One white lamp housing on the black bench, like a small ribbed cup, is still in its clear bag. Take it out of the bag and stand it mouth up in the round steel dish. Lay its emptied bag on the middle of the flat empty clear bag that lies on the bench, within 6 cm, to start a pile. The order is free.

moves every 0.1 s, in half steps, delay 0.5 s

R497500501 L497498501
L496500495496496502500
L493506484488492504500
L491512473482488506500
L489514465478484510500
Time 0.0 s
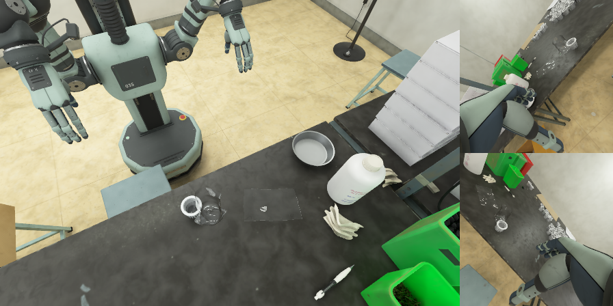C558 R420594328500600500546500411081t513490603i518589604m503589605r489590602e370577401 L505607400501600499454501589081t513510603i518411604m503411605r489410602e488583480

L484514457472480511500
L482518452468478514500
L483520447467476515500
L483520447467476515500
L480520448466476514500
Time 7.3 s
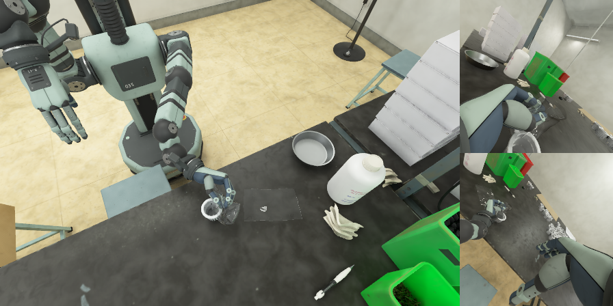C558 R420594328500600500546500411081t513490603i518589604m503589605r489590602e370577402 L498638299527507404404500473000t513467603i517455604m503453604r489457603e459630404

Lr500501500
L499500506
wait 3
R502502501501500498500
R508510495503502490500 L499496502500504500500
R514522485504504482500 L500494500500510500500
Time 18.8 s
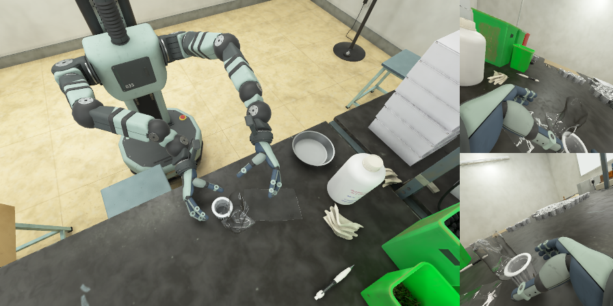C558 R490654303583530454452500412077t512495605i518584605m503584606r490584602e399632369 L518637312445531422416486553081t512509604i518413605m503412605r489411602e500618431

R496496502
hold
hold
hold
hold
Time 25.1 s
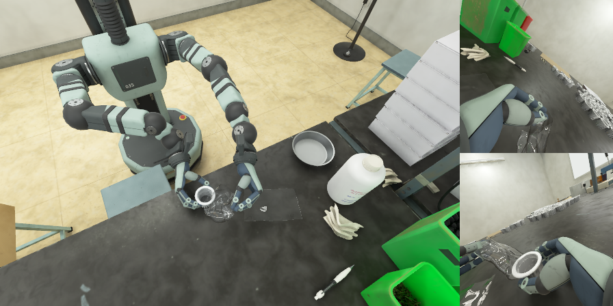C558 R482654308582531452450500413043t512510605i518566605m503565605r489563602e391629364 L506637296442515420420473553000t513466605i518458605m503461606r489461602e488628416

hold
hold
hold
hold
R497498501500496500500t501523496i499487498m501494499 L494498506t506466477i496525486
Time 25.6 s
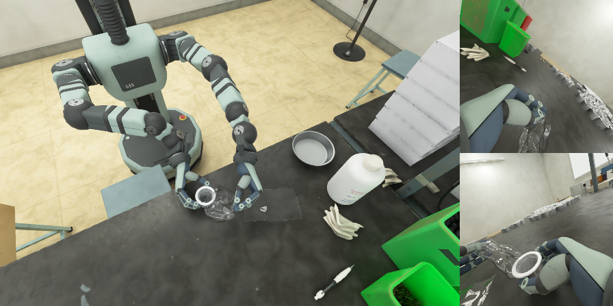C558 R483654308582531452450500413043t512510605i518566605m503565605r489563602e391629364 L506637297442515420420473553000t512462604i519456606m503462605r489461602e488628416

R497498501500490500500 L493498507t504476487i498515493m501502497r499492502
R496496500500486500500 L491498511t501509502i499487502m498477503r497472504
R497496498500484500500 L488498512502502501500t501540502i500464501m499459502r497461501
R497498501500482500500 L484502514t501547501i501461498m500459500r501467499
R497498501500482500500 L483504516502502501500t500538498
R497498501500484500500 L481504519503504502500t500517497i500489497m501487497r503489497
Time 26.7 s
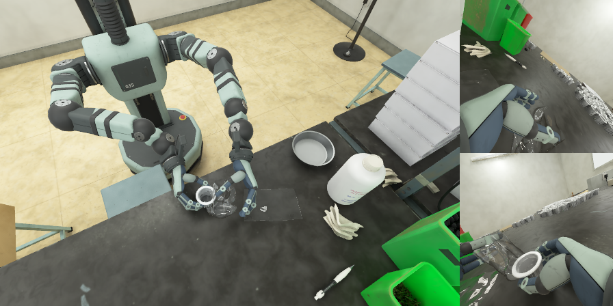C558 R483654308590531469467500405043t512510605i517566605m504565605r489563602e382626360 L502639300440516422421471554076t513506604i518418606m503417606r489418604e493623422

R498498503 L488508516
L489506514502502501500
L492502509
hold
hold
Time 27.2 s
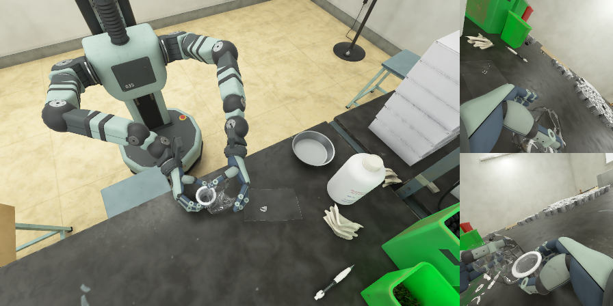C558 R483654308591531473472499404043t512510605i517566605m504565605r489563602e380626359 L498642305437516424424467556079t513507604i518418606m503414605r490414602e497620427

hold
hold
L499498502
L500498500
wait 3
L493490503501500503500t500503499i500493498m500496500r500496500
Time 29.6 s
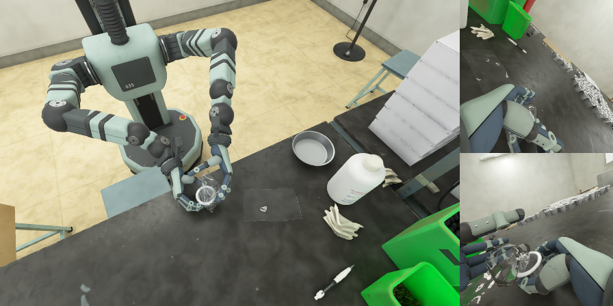C558 R483654308591531473472500404043t513510605i517566605m503565606r489562602e380626359 L486635309436516425427457553081t513510603i518411604m503410605r490410602e496612430

L530506497493502489500
L530510497491502488500
L524518498489502487500
L517524499489502484500
L507528500489504487500
Rt500523496 L500528500492502490500
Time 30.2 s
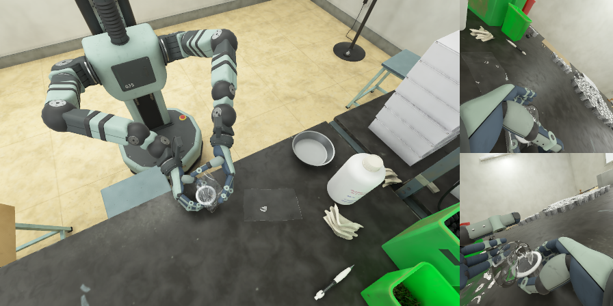C558 R483654308591531473472500404043t513510605i517566605m503565606r489562602e380626359 L490635309436516425426461555081t513510603i518411604m503410605r490410602e497614430

L496526502496500495500
L496520502
L498510503
hold
hold
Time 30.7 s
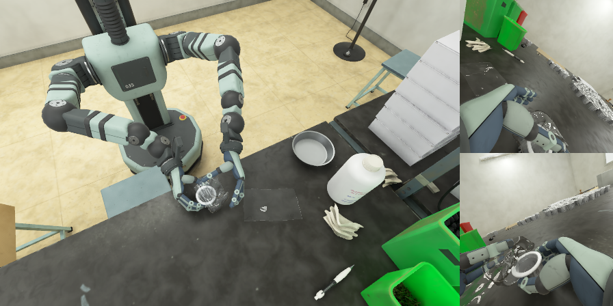C558 R483655308591531473472499404043t513510605i517566605m503565606r489562602e380626359 L495642308436517425423476559081t513510603i518411604m503410605r490410602e499620429

hold
hold
hold
hold
hold
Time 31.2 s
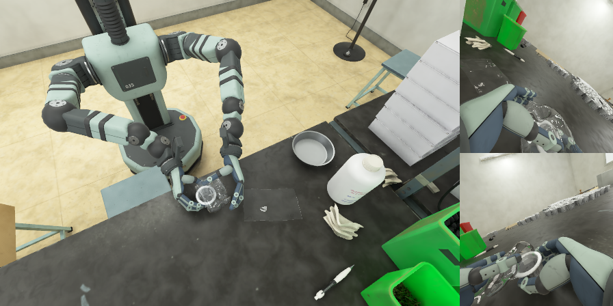C558 R483654308591531473472499404043t513510605i517566605m503565606r489562602e380626359 L495646308437517424423477559081t513510603i518411604m503410605r490410602e500621429

hold
Lt500494501i500501500m500501500r500502500
L497498501t500491501i500505501m500505500r500505500
Lt500492501i500505501
L497500501t500494500i500507500m500505500r500504500
Lt500495500m500505500r500504500
Lt500495500i500505500m500505500r500505500
Lt500494500i500506500m500505500r500504500
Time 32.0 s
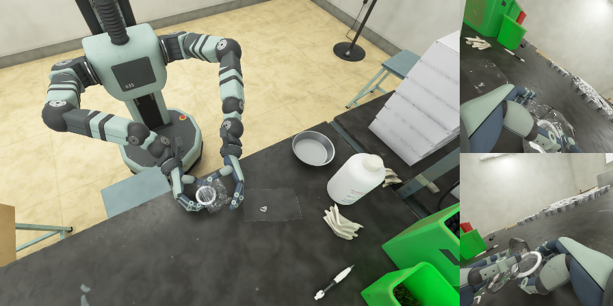C558 R483654308591531473472499404043t513510605i517566605m503565606r489562602e380626359 L495646308437517424423477559080t513505604i518413605m503412605r490412602e500621429

Lt500493500i500506500m500505500r500505500
Lt500494500i500506500m500505500r500505500
Rt499523496i500487498 Lt500495500i500506500m500505500r500505500
Lt500496500i500506500m500505500r500505500
L497498501t500496500i500505500m500505500r500505500
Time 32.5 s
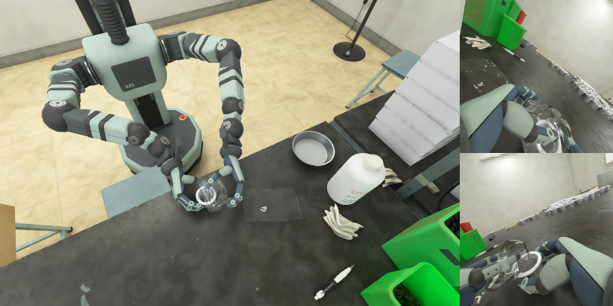C558 R483654308591531473472499404043t513510605i517566605m503565606r489562602e380626359 L495646308437517424423477559063t513496604i518423605m503420605r490419602e500621429

L497500501t500496500i500505500m500505500r500505500
L497500501i500505500m500505500r500505500
L497500501t500497500i500505500m500505500r500505500
Lt500497500i500505500m500505500r500505500
L496498500t500497500i500505500m500505500r500505500
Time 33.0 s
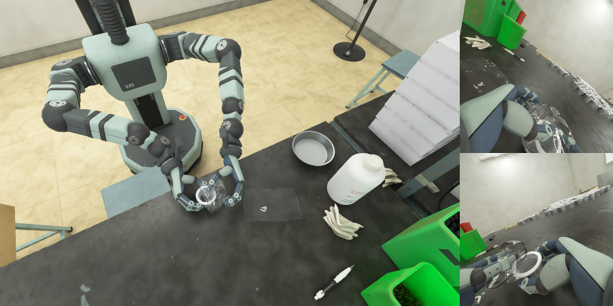C558 R483654308591531473472500404043t512510605i518566605m503565606r489562602e380626359 L495646308437517424423477559046t513489604i517432605m503428605r490427602e500621429

L496498500t500496500i500504500m500505500r500505500
L497500501i500504500m500505500r500505500
Lt500496500i500504500m500505500r500505500
L497500501t500496500i500504500m500505500r500505500
Lt500496500i500504500m500505500r500505500
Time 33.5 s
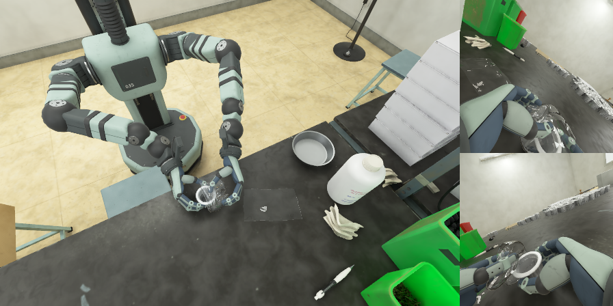C558 R483654308591531473472500404043t512510605i518566605m503565606r489562602e380626359 L494646307437517424423477559034t513484604i517440605m503435605r490434602e499621429

L496498500t500496500i500505500m500505500r500505500
L495492501t500496500i500505500m500505500r500505500
L492486505t500496500i500505500m500506500r499505500
L490478505499502497500t499496500i500505500m500506500r499505500
L487476506498502496500t499495500i500505500m500506500r500505500
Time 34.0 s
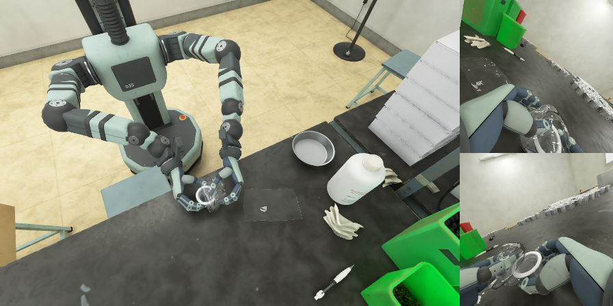C558 R483654308591531473472500404043t512510605i518566605m503565606r489562602e380626359 L494647307437517424423477559022t513479605i517446605m503443605r490442602e499622428

L481474507496502495500t500495500i500505500m500506500r500506500
L479472508494502494500t500495500i500505500m500506500r500506500
L477472507494502494500t500495500i500506499m500506499r500502499
Rt501523496 L480470506494500494500t500494499i500506498m500506499
L484468507496500495500t500494500m500506500
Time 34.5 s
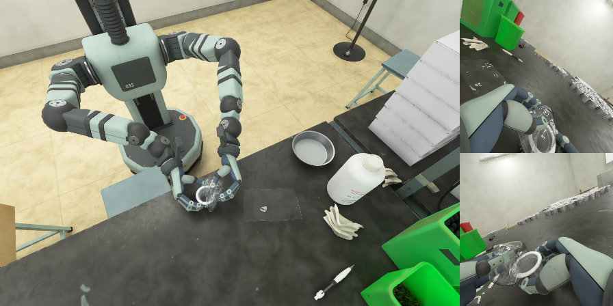C558 R483654308591531473472500404043t512510605i518566605m503565606r489562602e380626359 L492643308436518425423479560008t512473605i517453605m503451606r489449603e499619429

L490468505t501494500
L496470502t501493500
L499476502t502490497m501504498r500501500
L499484502t504475489i498513495m502509495r501503499
Lt506461478i497522489m502513492r501505498
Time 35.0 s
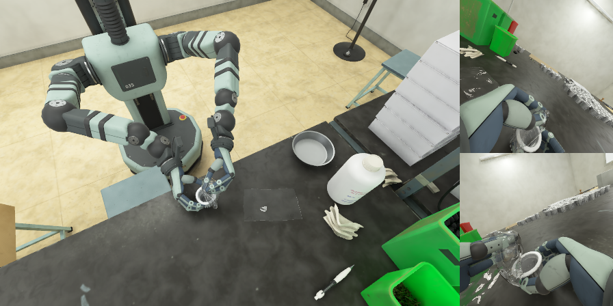C558 R483654308591531473472500404043t512510605i518566605m504565606r489562602e380626359 L487635309437518425423486562000t512468605i518458605m503460606r489451602e498615431

Lt507457473i495524486m502515490r501505498
Lt507459474i494523487
Lm502514491
Li496524486r500502500
hold
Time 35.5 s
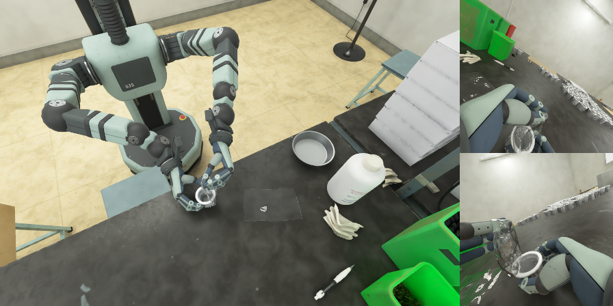C558 R483654308591531473472500404043t513510605i518566605m504565606r489562602e380626359 L487631309436517425423486562000t512465605i521459605m504460607r490454601e498613432

hold
Lr500502499
hold
hold
hold
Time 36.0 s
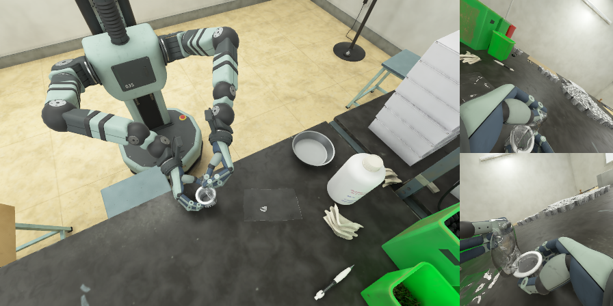C558 R483654308591531474472500404043t513510605i518566605m504565606r489562602e380626359 L487631309436518425423486562000t511462605i518458605m503461606r490457601e497613432

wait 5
L504490500501500498500
L510480499500500496500
L517476499502498489500
L526478499506498483500
L533484499509496477500
L539490498510496471500
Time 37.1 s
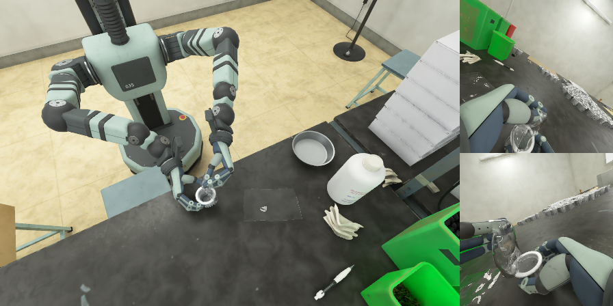C558 R483654308591531473472500404043t513510605i518566605m504565606r489562602e380626359 L487631309436518425423486562000t511462604i518458606m503461606r490458600e497612432

Rt499521496i500486498m499493498r500498500 L540492499511496467500
L540492499511494467500
Rt500522495i499483497m500492498 L542492500511494467500
Ri499482496m501493498r500498500 L539496498512496465500
Rt501492502i500505501m501502501r500503501 L534502497514494466500
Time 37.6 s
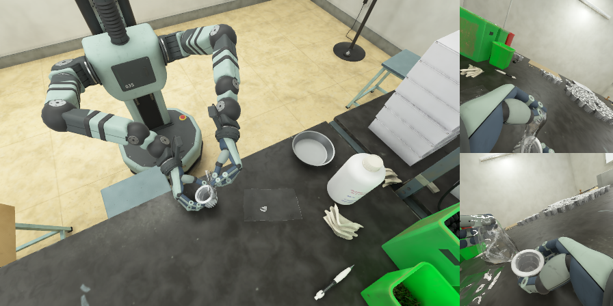C558 R483654308591531473472500404040t513512605i518566605m504565606r490559602e380626359 L495627308442531425420495560000t511462604i518458606m503461606r490458600e494609430

Rt500487504 L532504498513494468500
Rr500503500 L529504499511496467500
L526508499511496467500
L524510498511494467500
L524510498511494467500
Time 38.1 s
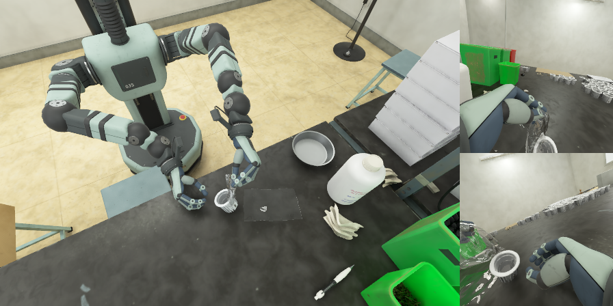C558 R483655308591531473472500404007t513533600i518550602m503556603r490557602e380626359 L507626308459555427419514557000t511461604i518458606m503461606r490459600e487607426

L523510500511494467500
L523510500511496467500
L523510500513496468500
L522510499512494470500
L516506500508496475500
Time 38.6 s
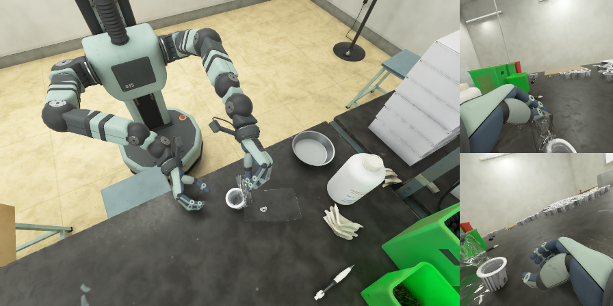C558 R483654308591531473472500404027t512520604i518559605m504560605r490560602e380626359 L516629307483572433424533555000t511460604i519457606m503461606r490459600e481609420

L512506500505498480500t507465476
L504504500503498488500
L499504502m502512492
hold
hold
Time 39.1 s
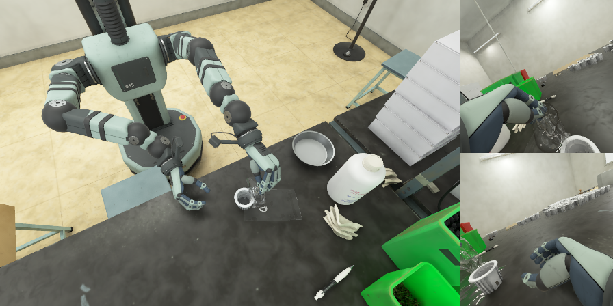C558 R483654308591531473472500404028t512519605i518559605m504560605r490560602e380626359 L523632306509581441434549557000t511459604i519456606m503461606r490459600e476614415

hold
hold
hold
hold
hold
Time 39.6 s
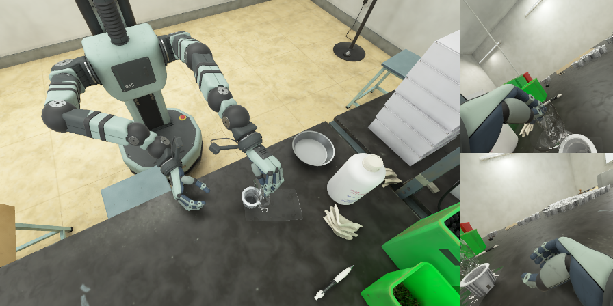C558 R483654308591531473472500404028t512519605i518559605m504560605r490560602e380626359 L525633306516581443437552557000t512458603i519456606m503461606r490459600e476615414

Li495527485
Lt507467477
L499498506500500500500m502514491
hold
hold
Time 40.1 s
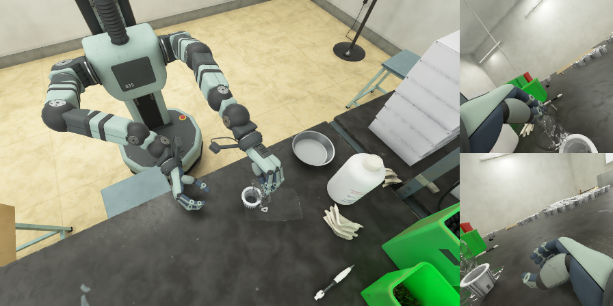C558 R483654308591531473472500404028t512519605i518559605m504560605r490560602e380626359 L525633306515581443437552557000t511458603i519455606m503461606r490459600e476615414

hold
hold
hold
hold
hold
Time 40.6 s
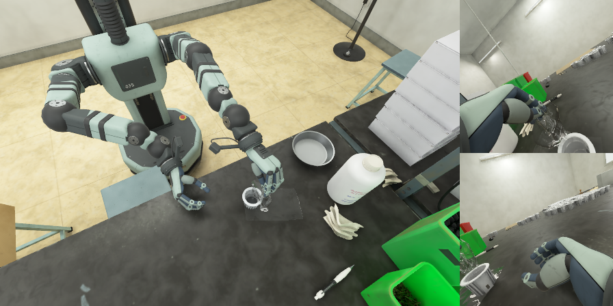C558 R483654308591531473472500404028t512519605i518559605m504560605r490560602e380626359 L525633306515581443437552557000t511457603i520456606m503460606r490459600e476615414

R497498501 L497496505
R486492503t500496500i500504500m500503500r500504500 L494492506498500503500
R474486508t500492500i500507500m500507500r500507500 L490486508497500505500
R462480509502502501500t500490500i500510500m500510500r500510500 L484482511498500508500
R454478510502504504500t500489500i500511500m500511500r500511500 L481478512497500510500
R449478511503508507500t500488500i500511500m500511500r500511500 L478476513494502513500
R447478514504510509500t500488500i500511500m500511500r500511500 L477474514492502514500
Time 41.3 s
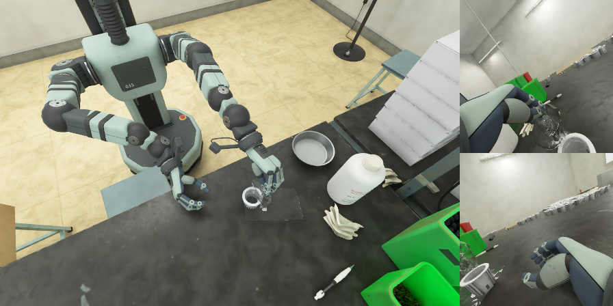C558 R482654308591531474472500404029t512519605i518560605m504561605r490561602e379626359 L525633306514581443436552557000t511457603i520456606m503460606r490459600e476614414

R448480515504512512500t501488500i500511500m500511500r500510500 L476472516490500517500
R452482513504512512500t501489499i499508500m500511500r500511500 L473472514490500520500
R462486509503512511500r500507500 L473476514490502524500
R471490508502508508500t500497499i500504500 L471478513489502526500
R484494507502504504500 L468482511486500527500
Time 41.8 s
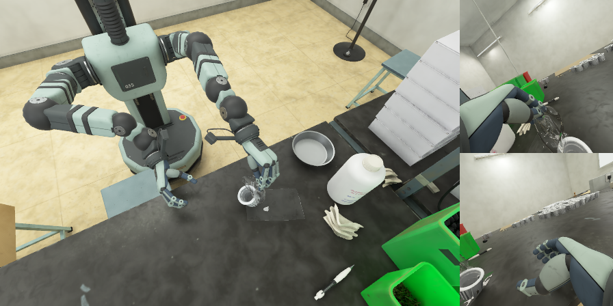C558 R469649311588536469467500406062t512502605i518577605m504577605r489578602e370621358 L520627308506579439432548555000t511457603i520456606m503460607r490459600e476607419

L462488509484500530500
L459494510486502531500
L457496509485502533500
L454498507484502535500
L455498505483502532500
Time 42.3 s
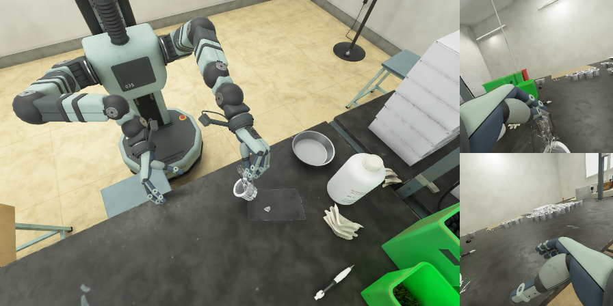C558 R460646313582543463459500409081t513492604i518587605m504588605r489588602e368617359 L512621311488571430422537551000t511457603i520456606m503460607r490459600e479600426

L455502505483502532500e526510511
L453506504485502533500e526514507
L454510502487502529500
L454512502486502527500
L462514500488500523500
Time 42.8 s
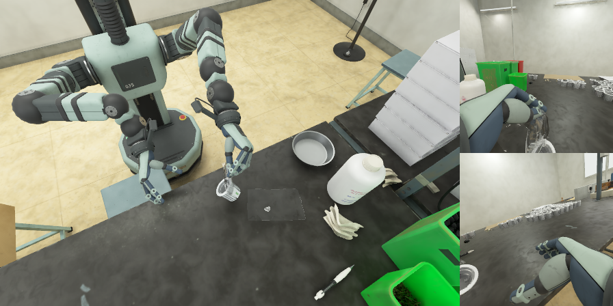C558 R460646313582543463459500409081t513491604i518588605m504588605r489588602e368617359 L499620312468552421414519548000t511457603i520456606m503460607r490459600e484598432

L471516498490500520500
L480520497493502515500
L495522497495502509500
L506524494
L514522492
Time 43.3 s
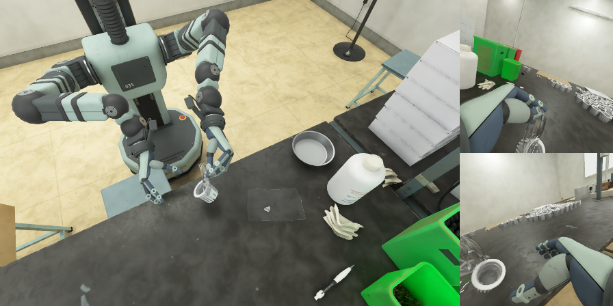C558 R460646313582543463459500409081t513491604i518588605m504588605r489588602e368616359 L487622312455531416412501548000t511457603i520456606m503459607r490459600e490600434

L517518492
L520518491
L520518491
L520516491
L516512493
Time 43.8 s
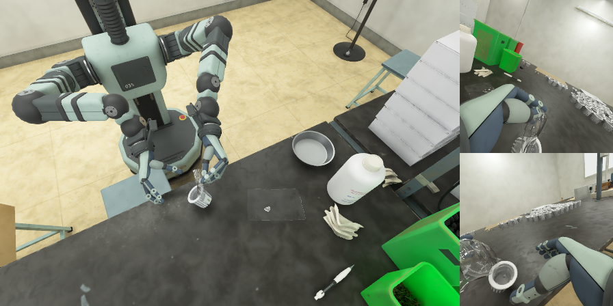C558 R460646313582544463459500409081t513491604i518588605m504588605r489588602e368616359 L486628310452524415413497548000t511457603i520456606m503459607r490459600e492605432

L512510496
L505504499500498500500
L502500501
hold
hold
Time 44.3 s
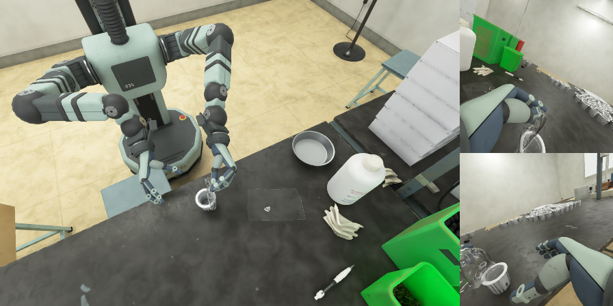C558 R460646313582544463459500409081t513491604i518588605m504588605r489588602e368616359 L492633307452524416413497548000t511457603i520456606m503459607r490459600e493609429

hold
R512502503498500499500t500504501i500496501m500498500r500498500
R528504503497498493500t500506501i500497501m500499500r500496500
R541508502496496491500t500512502i500494501m500497500r500497500
R547512500496496491500t500501500i500499500m500497500
R549512497496498491500
